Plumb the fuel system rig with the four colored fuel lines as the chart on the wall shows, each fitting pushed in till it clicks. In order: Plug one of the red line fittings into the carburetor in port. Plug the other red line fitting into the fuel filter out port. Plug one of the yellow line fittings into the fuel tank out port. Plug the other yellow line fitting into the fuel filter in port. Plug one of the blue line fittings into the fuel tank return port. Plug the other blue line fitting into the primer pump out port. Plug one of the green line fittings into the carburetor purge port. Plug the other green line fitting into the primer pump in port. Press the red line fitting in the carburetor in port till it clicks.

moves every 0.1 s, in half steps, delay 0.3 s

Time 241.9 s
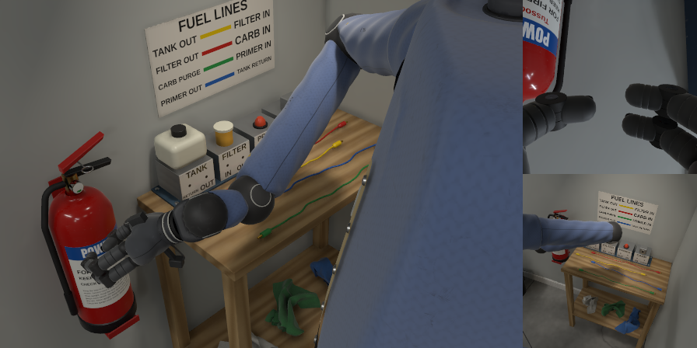C535 R409689453415549520477499403024t500476659i515523660m485523660e541618532

Re474462507
hold
hold
hold
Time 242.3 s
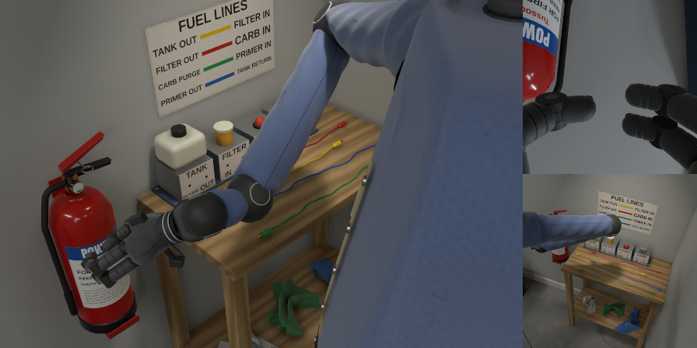C535 R409689453415549519477499403024t500476659i515523660m485523660e535611533

R512498504499504498500
R520498513498506497500e521484508
R533498526495510496500e538478511
R544498536493512497500e553474514
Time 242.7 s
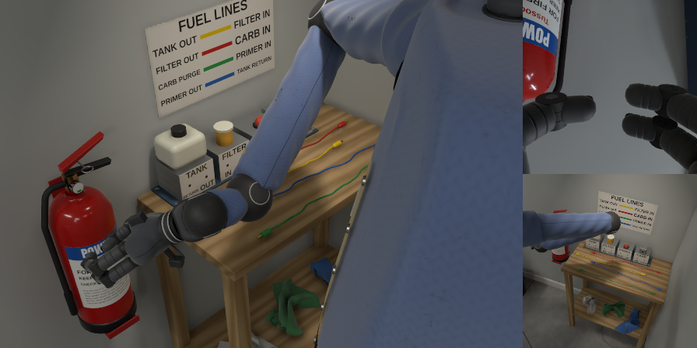C535 R409689453415550520477499403024t500476659i515523660m485523660e533608533

R561500549490516495500e576468516
R573502560487520494500e589458517
R584502573486526492500
R588502579485528491500
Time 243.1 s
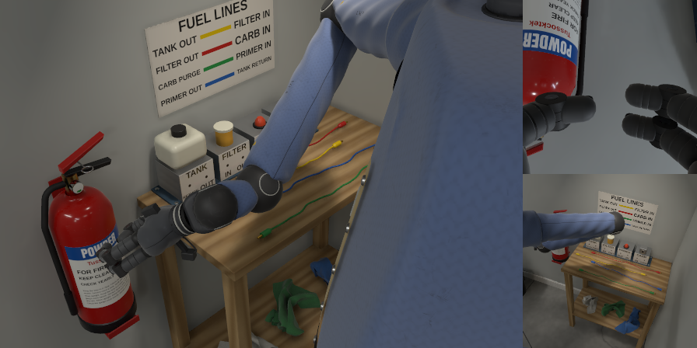C535 R417689460418553524469495405024t500476659i515523660m485523660e539605535

R591502580485526491500
R592504582485526491500
R593504581485528491500e616436496
R592504582484528489500
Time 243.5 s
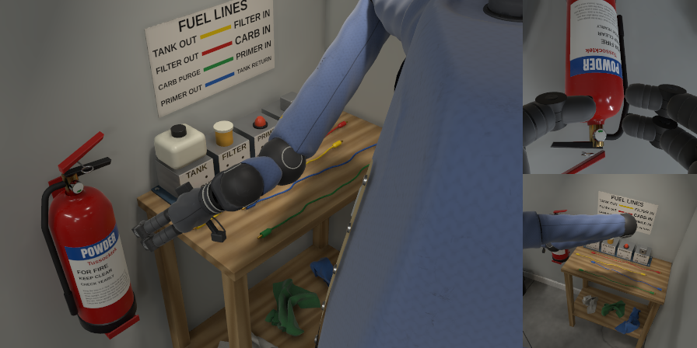C535 R434690477426560532452487413024t500476659i515523660m485523660e559597538

R591502584484528489500
R591502584484526489500
R592504586484526489500
R590504583484528489500
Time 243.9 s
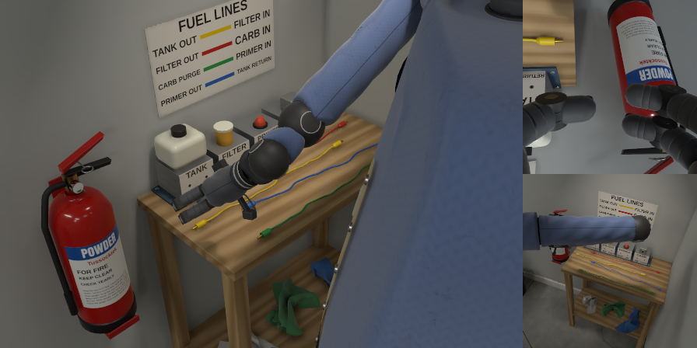C535 R453692495437568537436481426024t500476659i515523660m485523660e583585538

R589504585484528489500
R588502584484528489500
R589502585484528489500
R588502584485528488500e565490468
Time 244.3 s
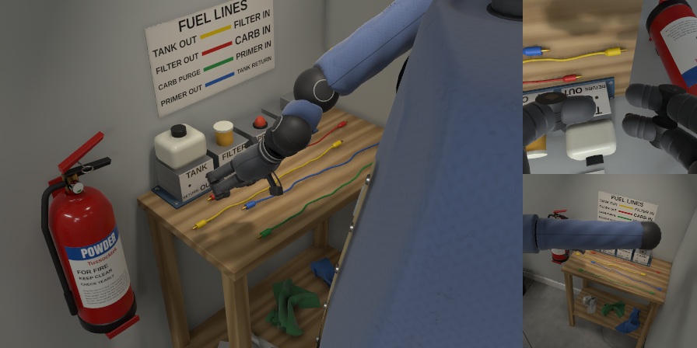C535 R473693513449576540422478442024t500476659i515523660m485523660e605577532

R589502585485528488500
R587502585484526489500
R591504587484528489500
R591504587484528489500e540494477
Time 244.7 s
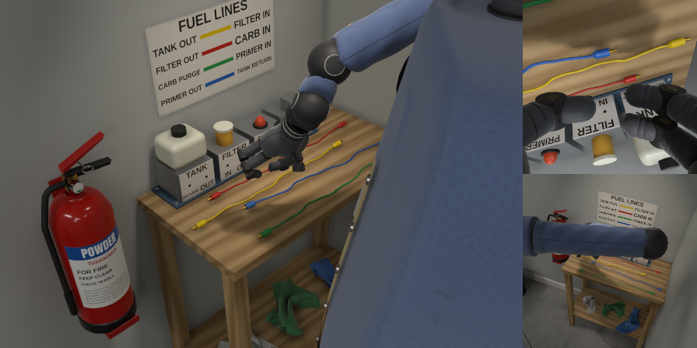C535 R492694532462584539411478461024t500476659i515523660m485523660e621573526

R588502584485528491500e535496480
R591502587485528491500e529498482
R591502584484526489500e516496488
R588500587486526490500e510498494
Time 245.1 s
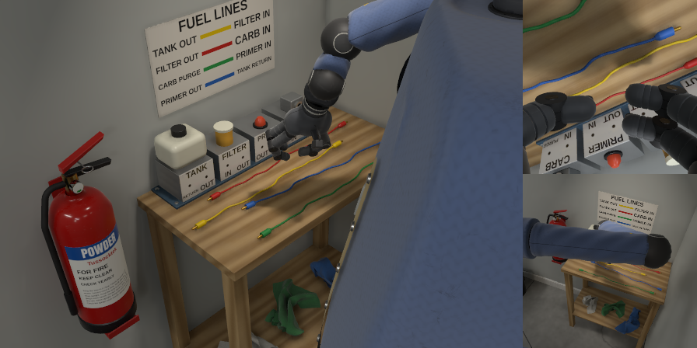C535 R511696550475591534404480482024t500476659i515523660m485523660e631571520

R589502585486528490500e503500501
R588502587485528491500e494500506
R588502587484526489500e483502511
R585504590485526488500e472504520
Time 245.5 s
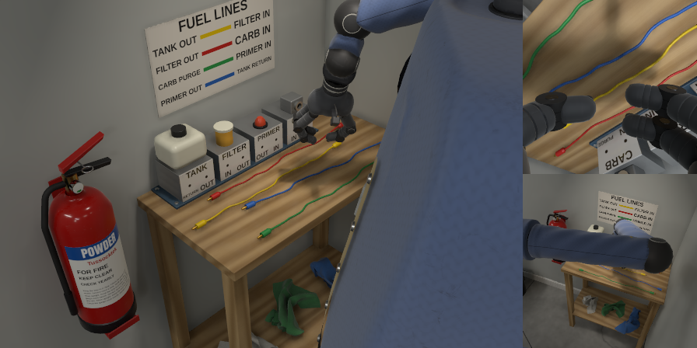C535 R530697569487595527401486503024t500476659i515523660m485523660e637570516

R578506597485528488500e455506531
R565508603486528490500e436508541
R547514612486528492500
R530516618488530496500
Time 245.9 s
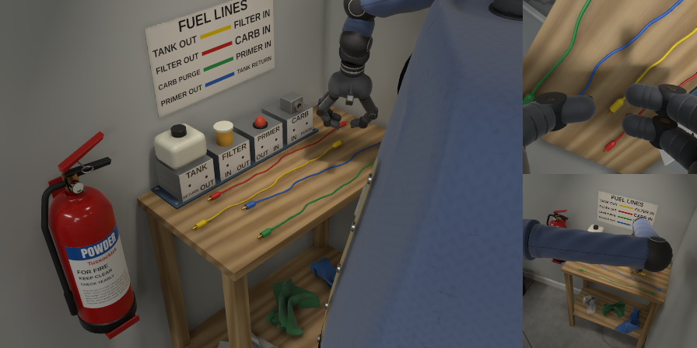C535 R549699588498599517403494524024t500476659i515523660m485523660e635571517

R507518619492532498500
R487518615494532502500
R470518599495530503500
R464516582498526504500
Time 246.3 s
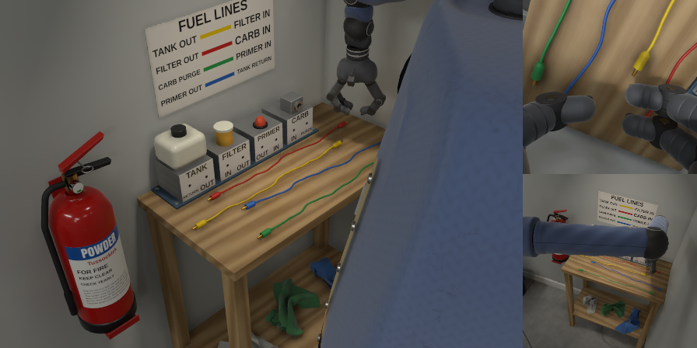C535 R558702612503600505410500544024t500476659i515523660m485523660e620573526

R463512561499520503500
R469506545501514502500
R481502522503508501500
hold
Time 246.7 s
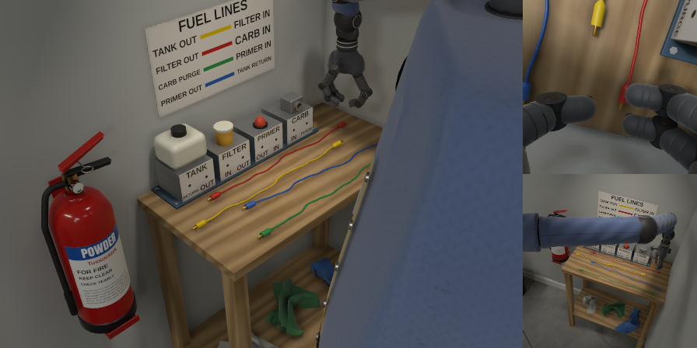C535 R552707632500600499421501562024t500476659i515523660m485523660e594578536

hold
hold
hold
hold
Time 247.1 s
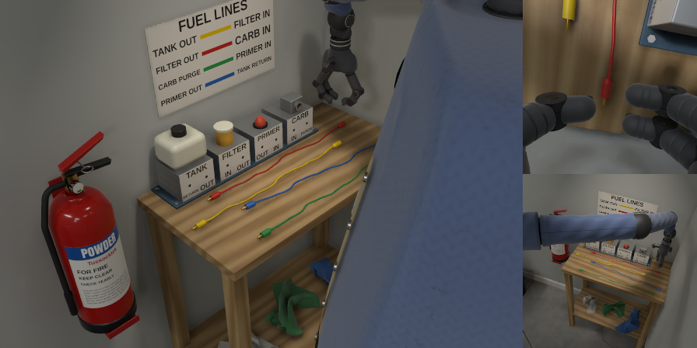C535 R549708636500600499425500566024t500476659i515523660m485523660e583581538

R501494494
hold
R503494493
hold
